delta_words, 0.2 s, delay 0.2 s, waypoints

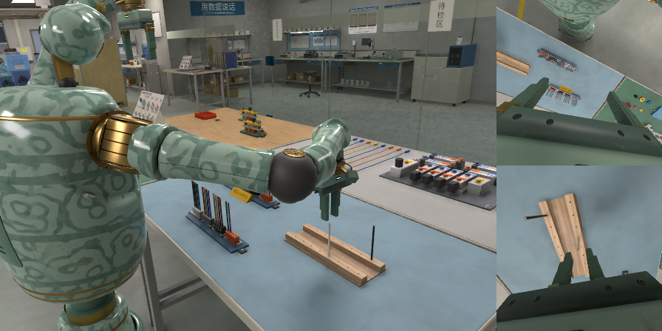R 189 450 848, 0 100 0, -82 0 -58, 26. L -318 36 1102, 0 100 0, -75 0 66, 110. Base. Camera 1405, -2 34 94, 100 6 0

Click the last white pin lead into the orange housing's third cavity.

R down 10 tipaway 0 L left 1 tipaway 0 B500501499
